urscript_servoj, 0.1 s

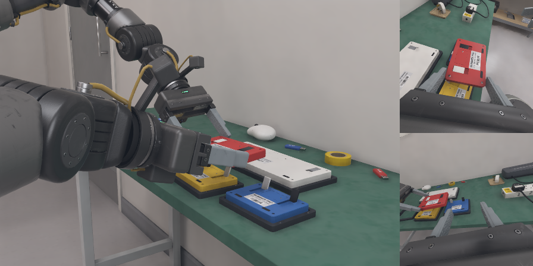R joints 78 10 -87 100 -16 -38 -90, 594 166 162, 58 76 -31, 79 -61 0, 63. L joints -27 114 -6 115 0 8 -90, 522 431 109, 61 -46 -65, -62 -79 -3, 90. Torso joints 590. Camera 685 -364 323, -21 95 -24, 98 22 0
servoj([1.3673, 0.1830, -1.5235, 1.7396, -0.2859, -0.6641, -1.5772]) # right
rq_move(108) # right
servoj([-0.4635, 1.9966, -0.1092, 2.0084, 0.0013, 0.1343, -1.5793]) # left
rq_move(47) # left
set_torso([0.590])

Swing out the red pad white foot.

servoj([1.3574, 0.1075, -1.5336, 1.6007, -0.2508, -0.6074, -1.6166]) # right
servoj([-0.6965, 2.0978, 0.1131, 2.0032, 0.0432, 0.0180, -1.4826]) # left
rq_move(70) # left
